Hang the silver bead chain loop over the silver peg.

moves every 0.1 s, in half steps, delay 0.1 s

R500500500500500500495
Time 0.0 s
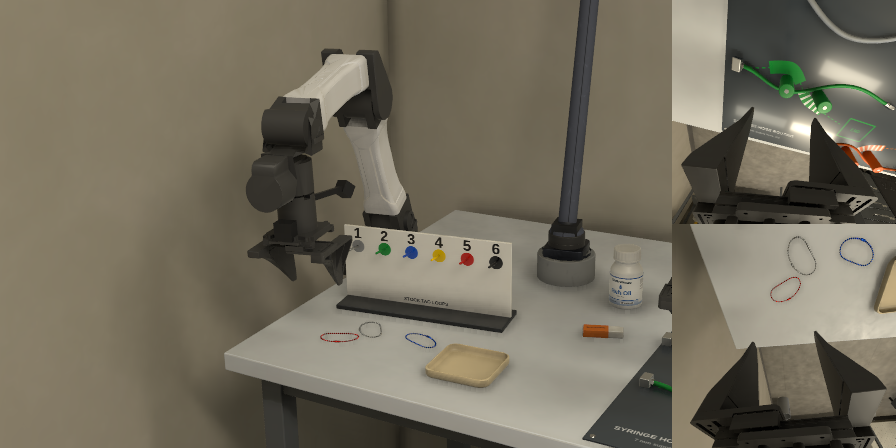C519 R485661649502600500590498457075 L618663588498600501591502459075

R504500501499506502500
R515502502497516505486
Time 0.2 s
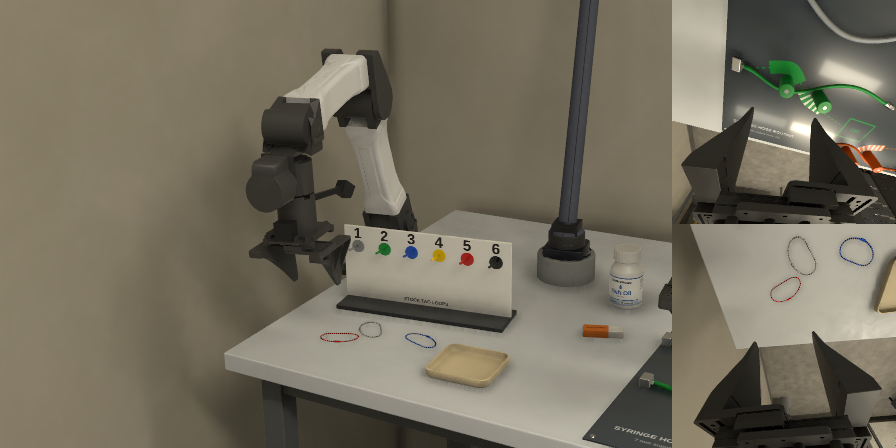C519 R485662649502600500590498457070 L618663588498600501591502459075

R533510507497538509500
R557520514495564512486
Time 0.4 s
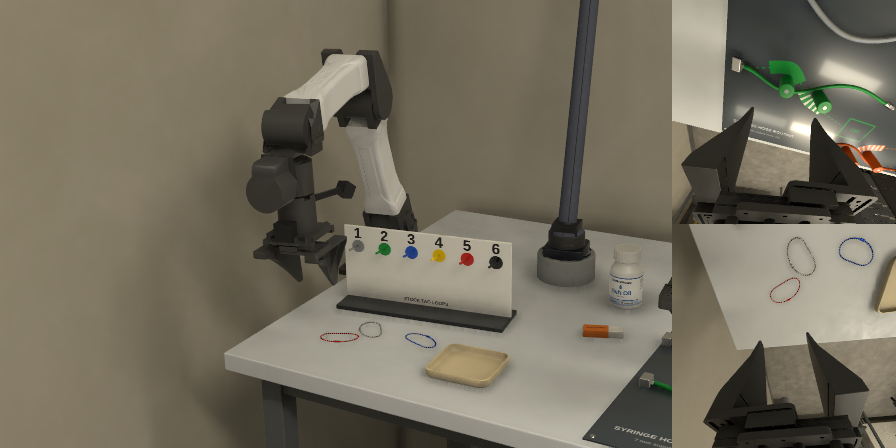C519 R486662649502600500590498456056 L618663588498600501591502459075

R575526513493586517500
R580530507487602521485
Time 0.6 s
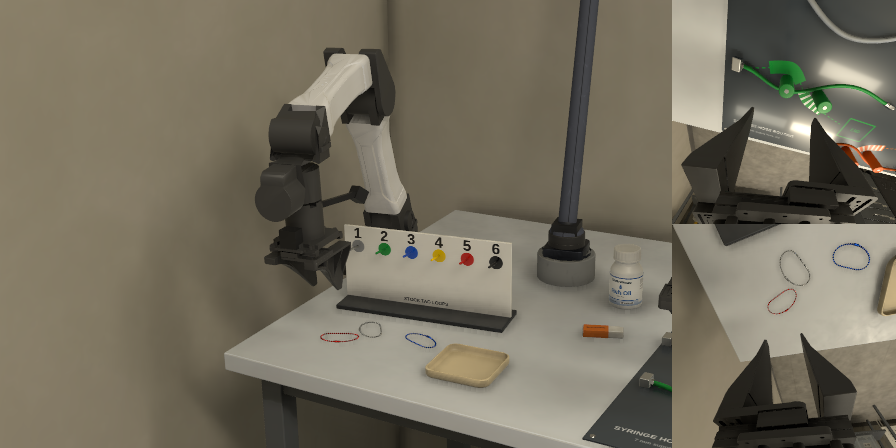C519 R490665652502600503584500445042 L618663588498600501591502459075

R575542498486614523500
R565554493486620523492
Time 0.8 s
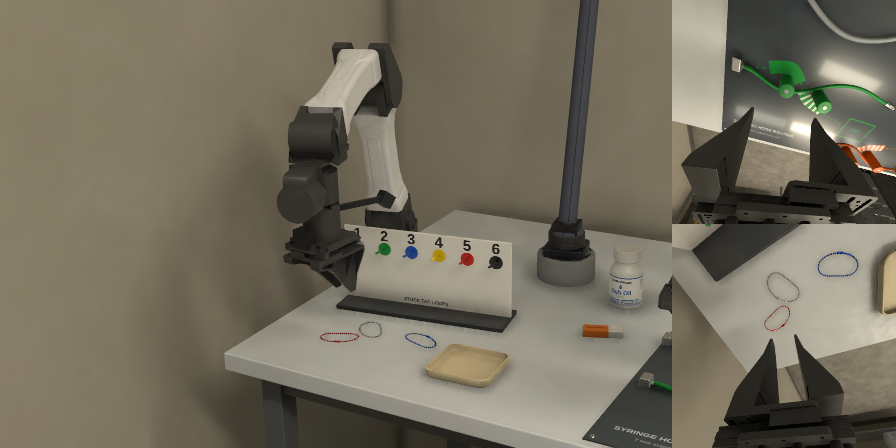C519 R497667655499600503571503430027 L618663588498600501591502459075

R550562487486618523500
R534564481485612521500
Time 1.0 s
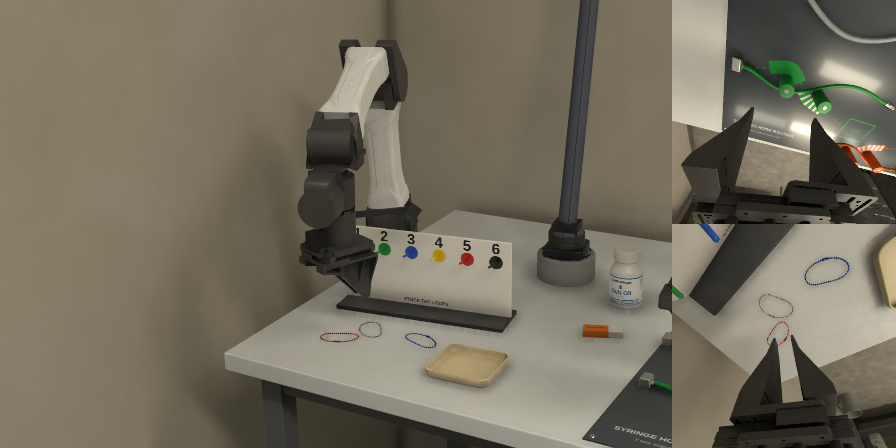C519 R503672657496600504552505415019 L618663588498600501591502459075

R517560480487592521500
R504556478491568517500
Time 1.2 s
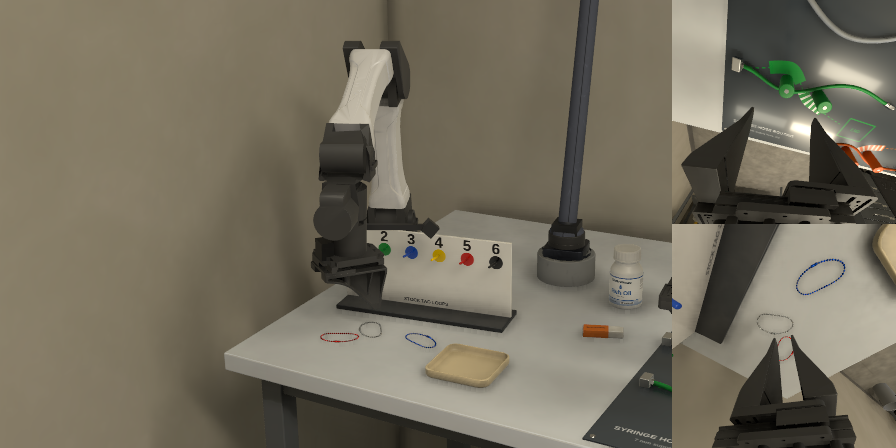C519 R507677658494600506531508405019 L618663588498600501591502459075

R496544478491544513500
R494530479493526511500
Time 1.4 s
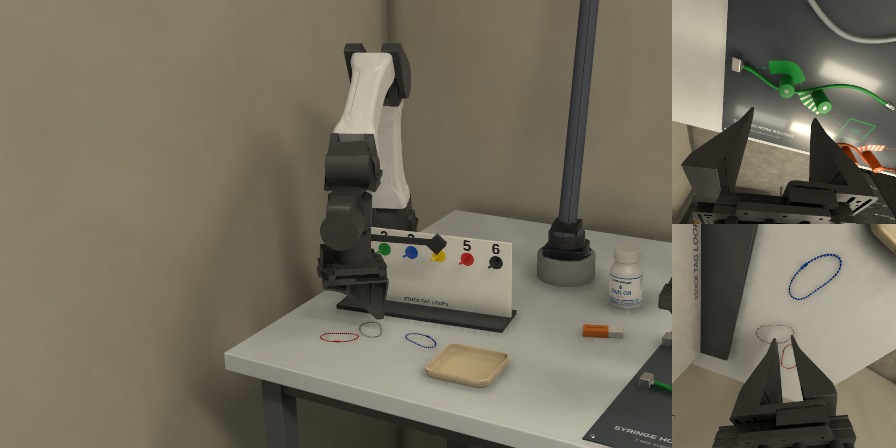C519 R508681657492599507515508402019 L618663588498600501591502459075

hold
hold
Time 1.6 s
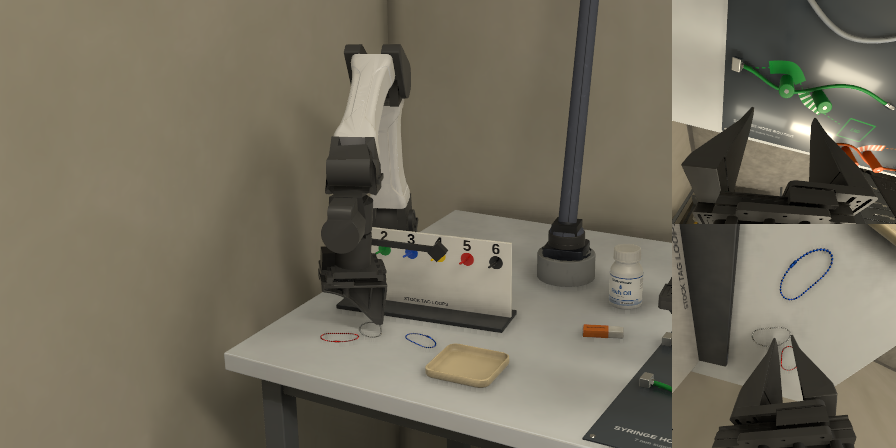C519 R508682656491599506510506401019 L618663588498600501591502459075

R496516495
hold
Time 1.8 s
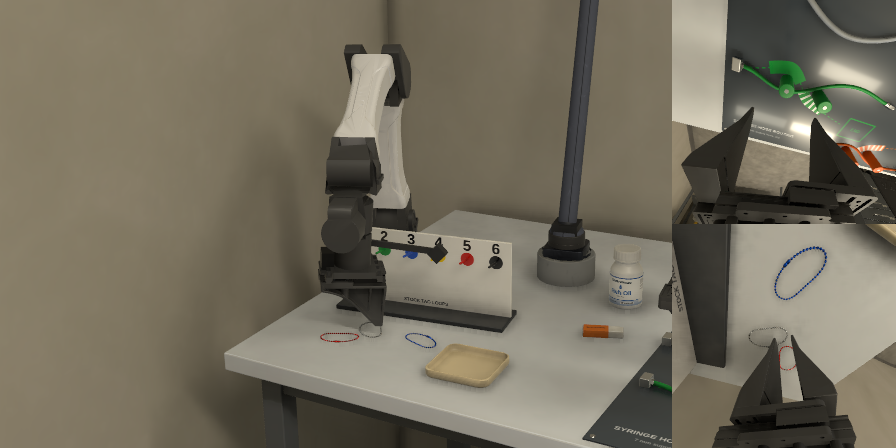C519 R508683655491599504508505400019 L618663588498600501591502459075

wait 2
R493520504503500503500
R489528505504498501500
R489536505502498499500
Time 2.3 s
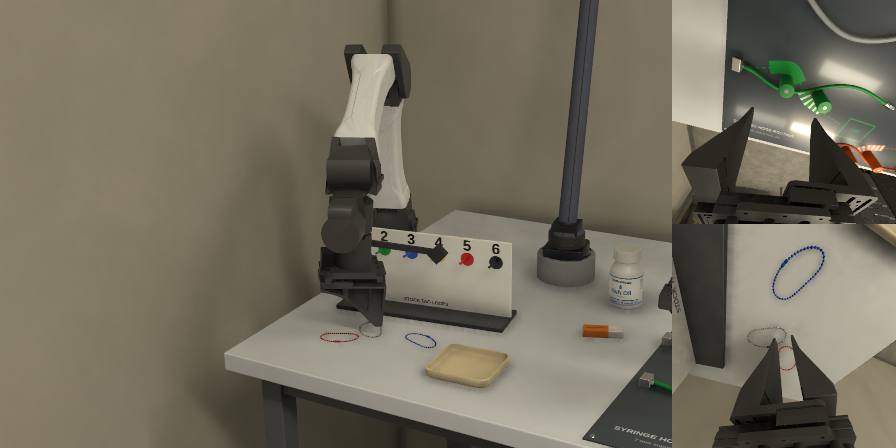C519 R507683655491599504507505400019 L618663588498600501591502459075

R489544505
R491548505499498498500
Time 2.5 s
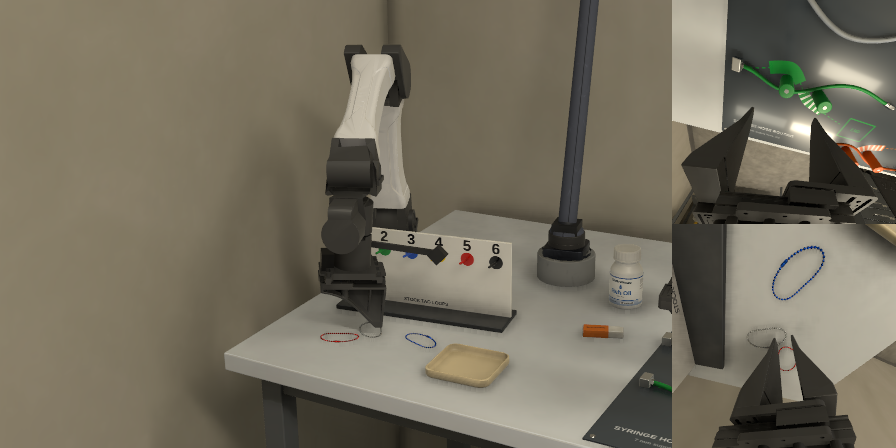C519 R507683655491599504507505400019 L618663588498600501591502459075

R495548504497498497500
R496542499
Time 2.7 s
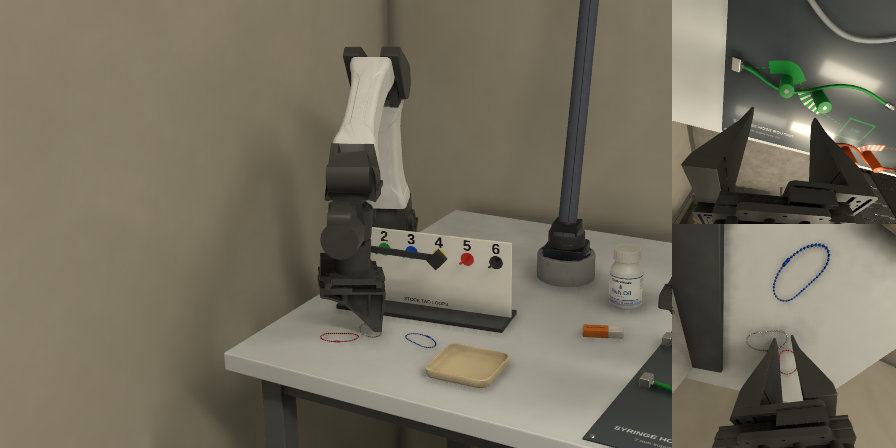C519 R507686656491599505507505400019 L618663588498600501591502459075

R498536499
R499528496
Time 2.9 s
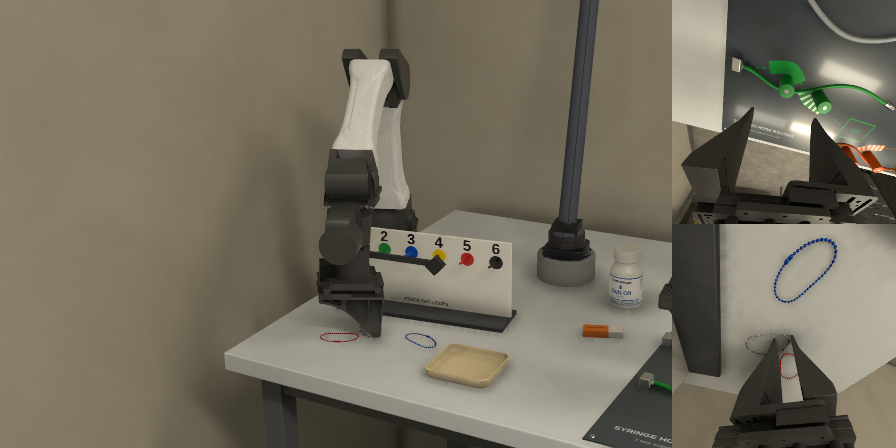C519 R506688656491600504507505400019 L618663588498600501591502459075

R499526496498496499500
hold
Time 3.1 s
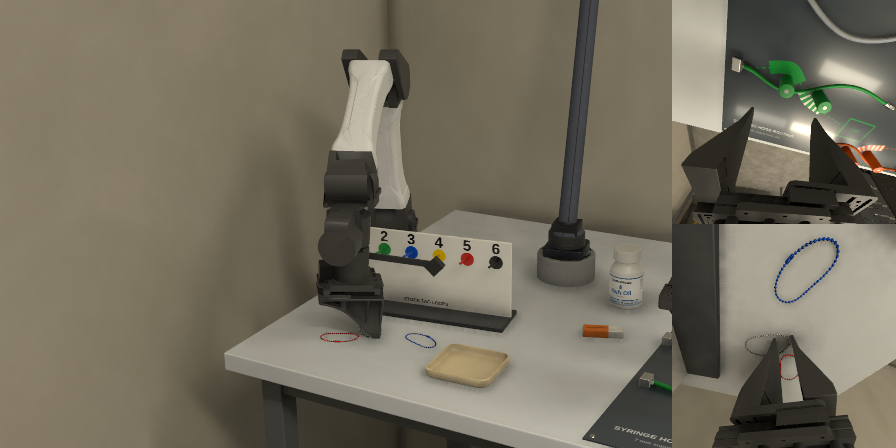C519 R506688656491600504508504400019 L618663588498600501591502459075

R499526496498498499481
hold
hold
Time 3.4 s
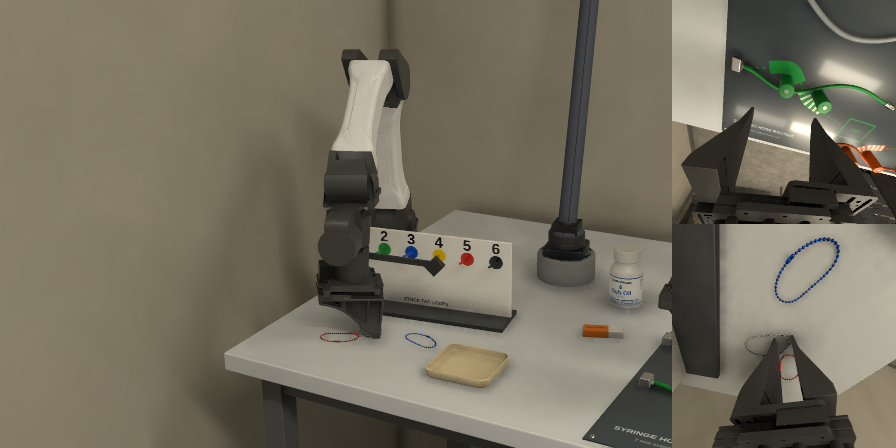C519 R506688656491600503508504400015 L618663588498600501591502459075

hold
hold
